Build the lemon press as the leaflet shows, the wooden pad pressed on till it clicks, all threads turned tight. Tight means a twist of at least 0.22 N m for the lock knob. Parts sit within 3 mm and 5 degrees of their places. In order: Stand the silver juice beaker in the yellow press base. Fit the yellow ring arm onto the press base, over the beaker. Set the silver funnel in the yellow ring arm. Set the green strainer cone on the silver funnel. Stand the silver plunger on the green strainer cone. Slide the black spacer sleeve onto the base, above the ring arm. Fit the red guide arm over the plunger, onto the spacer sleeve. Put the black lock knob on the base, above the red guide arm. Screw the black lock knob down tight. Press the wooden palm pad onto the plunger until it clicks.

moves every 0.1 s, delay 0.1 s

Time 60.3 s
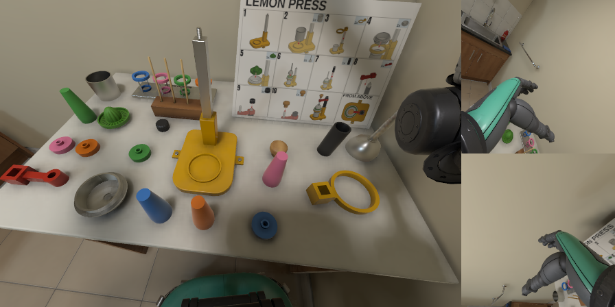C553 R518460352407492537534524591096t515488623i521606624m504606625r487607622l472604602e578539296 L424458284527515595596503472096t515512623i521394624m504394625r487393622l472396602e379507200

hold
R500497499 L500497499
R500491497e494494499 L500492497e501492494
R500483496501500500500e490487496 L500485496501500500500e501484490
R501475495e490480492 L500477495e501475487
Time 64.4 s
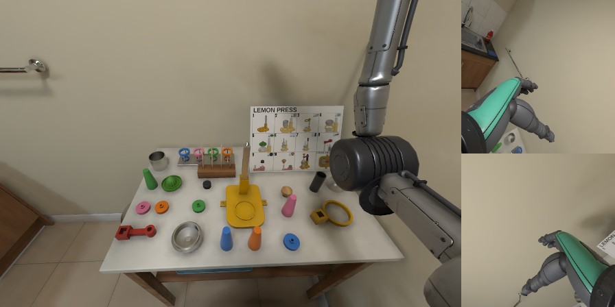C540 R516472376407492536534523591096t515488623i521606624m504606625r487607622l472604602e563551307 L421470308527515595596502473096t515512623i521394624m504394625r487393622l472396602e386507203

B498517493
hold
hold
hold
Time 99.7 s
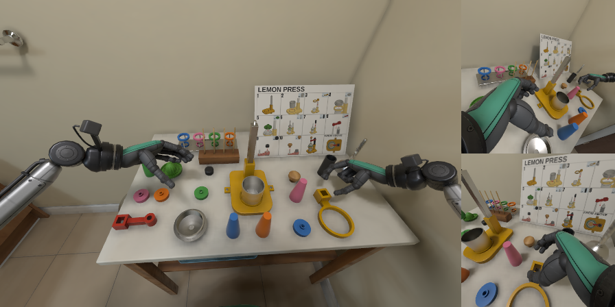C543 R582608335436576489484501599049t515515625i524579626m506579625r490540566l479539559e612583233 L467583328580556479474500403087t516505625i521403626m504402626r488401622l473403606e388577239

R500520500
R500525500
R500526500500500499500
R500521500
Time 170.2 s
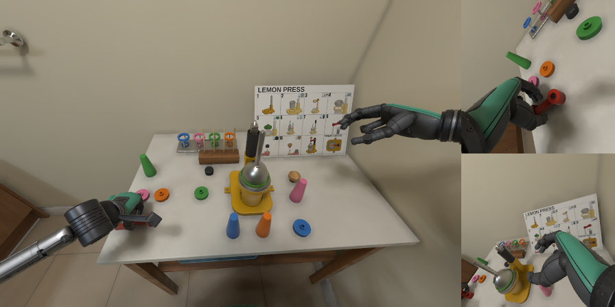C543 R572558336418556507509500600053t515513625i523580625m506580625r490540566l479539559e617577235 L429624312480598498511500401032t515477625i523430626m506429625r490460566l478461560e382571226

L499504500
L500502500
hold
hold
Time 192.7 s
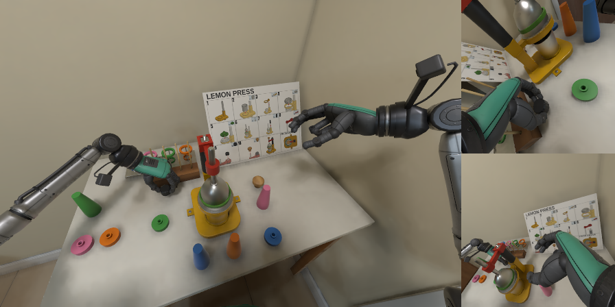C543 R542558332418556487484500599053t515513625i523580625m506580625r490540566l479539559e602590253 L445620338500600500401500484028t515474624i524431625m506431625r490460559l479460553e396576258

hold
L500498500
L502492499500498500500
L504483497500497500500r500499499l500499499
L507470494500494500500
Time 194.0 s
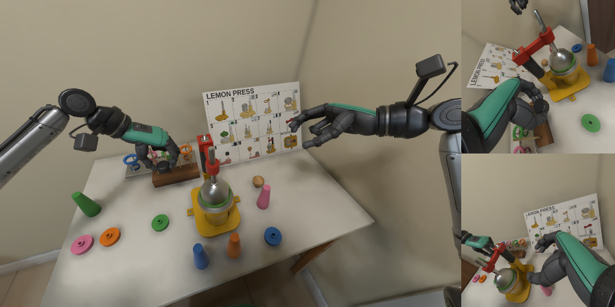C543 R542558332418556487484500599053t515513625i523580625m506580625r490540566l479539559e602590253 L455582332499600501409500459028t516475624i524431625m506431625r490457556l478458551e390566260

L522450502501489499500
L526452504500489500500
L530456508500489500500
L535465511501489500500t500485496i499507499m500508497
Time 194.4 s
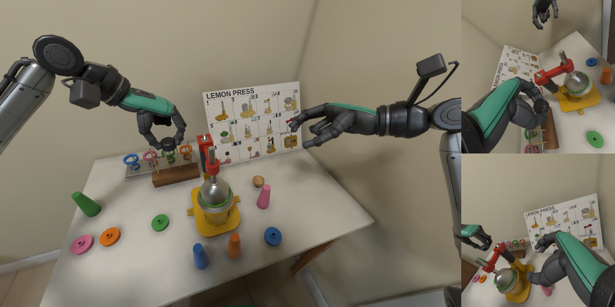C543 R542558332418556487484500599053t515513625i523580625m506580625r490540566l479539559e602590253 L464562333500600501416501446028t516475624i524431625m506431626r490457556l478458551e395560270

L539475512501489500500
L538490510501490500500t500484496m500509497
L533503507501492500500
L521509503500495500500t500482495i499508498
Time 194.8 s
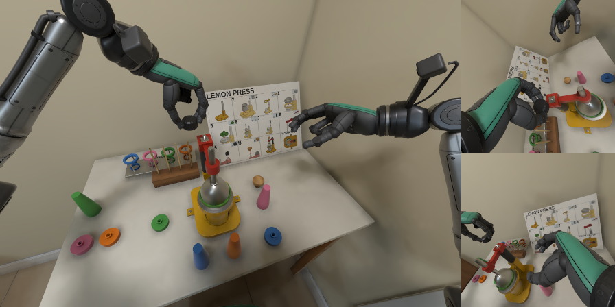C543 R542558332418556487484500599053t515513625i523580625m506580625r490540566l479539559e602590253 L479551337500600502425501434028t516474624i524431625m506431625r490457556l478458551e406554282

L510508500500497500500
L502505499m500510497
hold
hold
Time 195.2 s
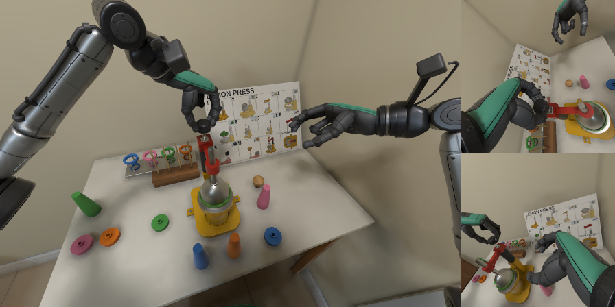C543 R542558332418556487484500599053t515513625i523580625m506580625r490540566l479539559e602589253 L485555338499600501429500430028t515474624i524431625m506431626r490457556l478458551e409555283

hold
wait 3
L500502500501500500500
L500504499501500499500
L500507498501500499500
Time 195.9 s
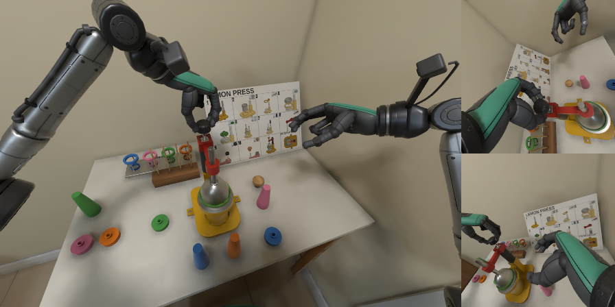C543 R542558332418556487484500599053t515513625i523580625m506580625r490540566l479539559e602589253 L484555338499600502428501430028t515474624i524431625m506431626r490457556l478458551e409555283

L499509498
L500510499
L500509499
L500506500
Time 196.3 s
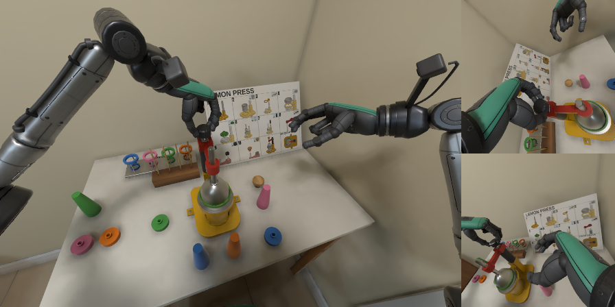C543 R542558332418556487484500599053t515513625i523580625m506580625r490540566l479539559e602590253 L484558337500600503429502430028t515474624i524431625m506431626r490457556l478458551e407558281

L500504500
hold
Lt501481495i499509498m500510496
Lt502480495m500511496
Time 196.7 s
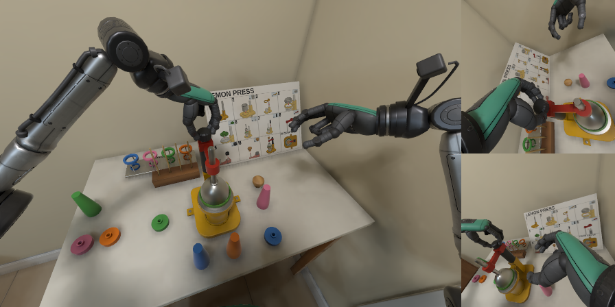C543 R542558332418556487484500599053t515513625i523580625m506580625r490540566l479539559e602590253 L484560337500600503429502430027t515475624i524432625m506432625r490457556l478458551e407559281

Lt502479494i498510497
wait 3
L500500500500509500500
L500500501499520500500
L500500501498533500500t501482495i499508498m500509496
L500500501498542500500t500484496i499507498m500508497
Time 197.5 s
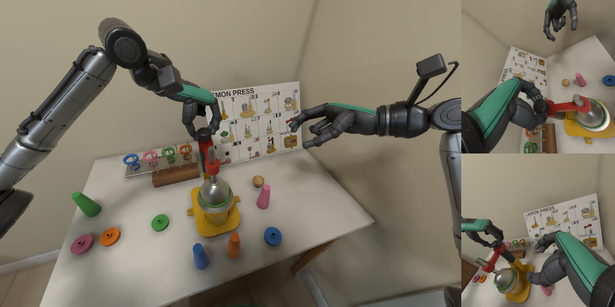C543 R542558332418556487484500599053t515513625i523580625m506580625r490540566l479539559e602590253 L484560337500600502420502440027t516475624i523432625m506432625r490457556l478458551e408559281

L500500500499546500500t500482495i499508498m500509497
L500500500499547500500t500480495i499509498m500510497
L499500500499547500500t500479494i499510498
L499500500499548500500m500511496e526478517
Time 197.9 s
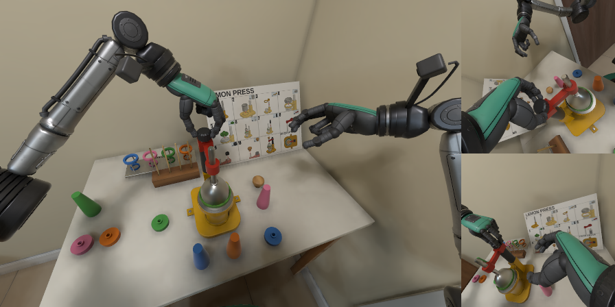C543 R542558332418556487484500599053t515513625i523580625m506580625r490540566l479539559e602590253 L484560338501600500400501496028t516475624i524432625m506432625r490457556l478458551e414557286

L499500500500548500500e522466516
L499500500500546500500e520460513
L498499500500537500500e518464510
L498499500500527500500e515473506
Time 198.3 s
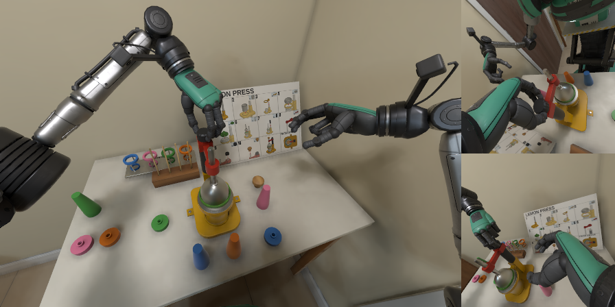C543 R542558332418556487484500599053t515513625i523580625m506580625r490540566l479539559e602590253 L485561337500600500419501559027t515474624i524432625m506432625r490457556l478458551e424545292

L498499500500515500500
hold
hold
hold
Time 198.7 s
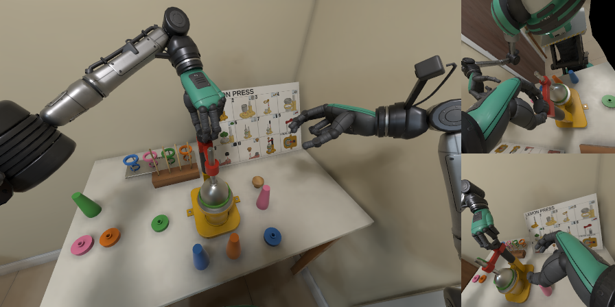C543 R542558332418556487484500599053t515513625i523580625m506580625r490540566l479539559e601590253 L484561338500600499437501578027t515474624i524432625m506431625r490457556l478458551e428538294

hold
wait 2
Lt501490498i499505499m500506498
Lt500501500i500501500m500501500e497495500
Li500499500m500499500
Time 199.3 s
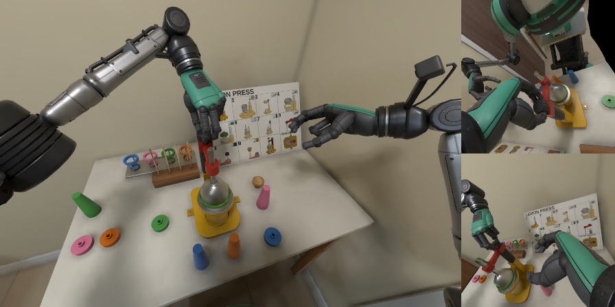C543 R542558332418556487484500599053t515513625i523580625m506580625r490540566l479539559e601590253 L484561338500600499437501578028t514475624i524431625m506431625r490457556l478458551e428538294

Lt500501500i500498500m500499500
L499499500t500502500i500498500m500498500
L499499500501498500500t500503500i500498500m500498500
L500500500501489500500t500507500i500494500m500493499r500501504l500501503e487499497
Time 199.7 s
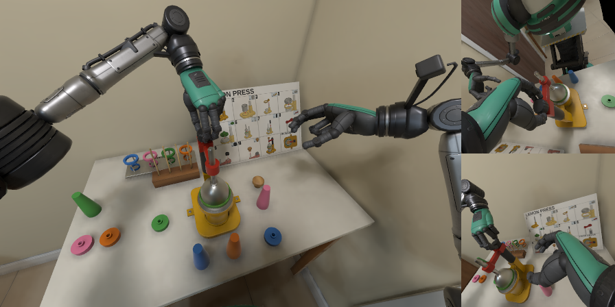C543 R542558332418556487484500599053t515513625i523580625m506580625r490540566l479539559e601590253 L484560338500600499437501578033t514477624i524429626m506428626r490457556l478458551e428536294

L500501500500477500500t501506500m500493499
L500501500500462500500m500496500r500502507l501502506
L500501499501451500500m500501500l500501504
L500500499501445500500m500502500r500499503l500500503
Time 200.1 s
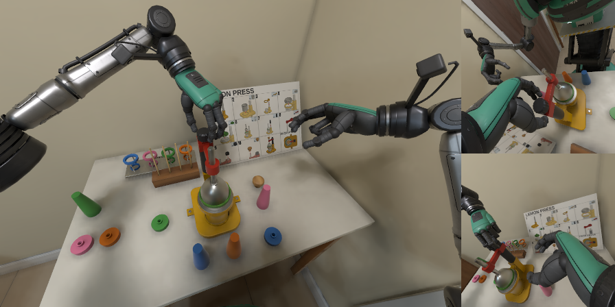C543 R542558332418556487484500599053t515513625i523580625m506580625r490540566l479539559e602590253 L484561338500600500412500548045t515483624i524423626m506421625r490459561l478460555e419538291

L500500499501443500500r500500502l500500502
L501499500501443500500r500500502
L501499500501443500500
L501499500501444499500l501500501
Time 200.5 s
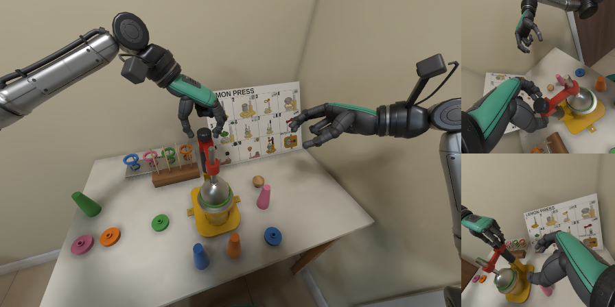C543 R542558332418556487484500599053t515513625i523580625m506580625r490540566l479539559e602590253 L484561338499600500404499471045t515483624i524423626m506423625r490459564l478460558e403540282

L500499499501444499500r500501501e489484491
L500499499501443500500
L500499500501443500500l500501501
L501499500501443500500e522484516
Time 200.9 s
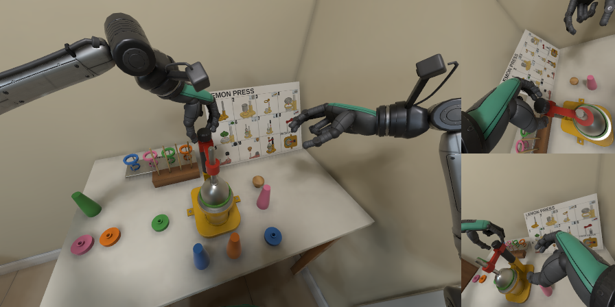C543 R542558332418556487484500599053t515513625i523580625m506580625r490540566l479539559e602590253 L484561338500600500453500412045t515483624i524423626m506423625r490460566l479460559e398534278

L501499501500443500500e531478520
L501499500500443501500
L500499500500443501500e543473520
L500499500500443501500e546460514
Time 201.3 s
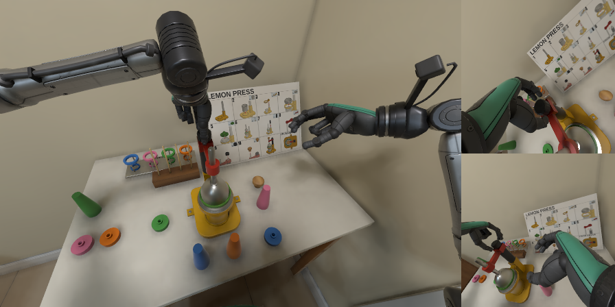C543 R542558332418556487484500599053t515513625i523580625m506580625r490540566l479539559e602590253 L485561338501600500530500405045t515483624i524423626m506423625r490460566l478461560e408527286

Re500500500 L499498500500443501500e550450507
L500499499500443501500e553451501
L500498499500443501500e555458497
L499498500500443501500e554469495
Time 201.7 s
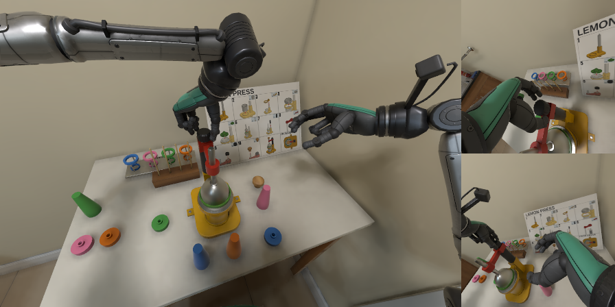C543 R542558332418556487484500599053t515513625i523580625m506580625r490540566l479539559e602590253 L485561337501600500589499455045t515483624i524423626m506423625r490460566l478461560e427510289

L499498501500445501500e549480494
L500498500500455500500e538491497
L501498500500467500500
L500500499500482500500
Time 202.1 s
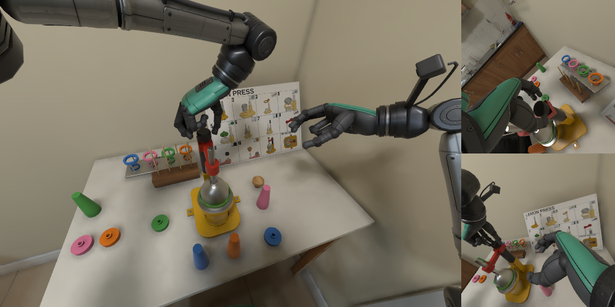C543 R542558332418556487484500599053t515513625i523580625m506580625r490540566l479539559e601590253 L484561338500600500597500523045t515483624i524423626m506423625r490460566l478461560e447500287

hold
hold
hold
hold
hold
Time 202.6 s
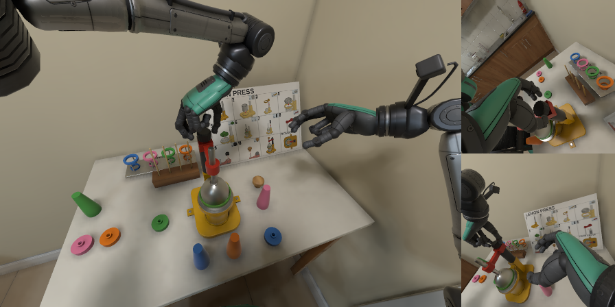C543 R542558332418556487484500599053t515513625i523580625m506580625r490540566l479539559e601590253 L485561338500600500594500533045t515483624i524423626m506423625r490460566l478461560e449502288

hold
L501500500t500495500i500506500m500505500
L502500499
L502500499t500495500i500506500m500505500
Lt500496500i500506500m500505500
Lt500496500i500506500m500505500
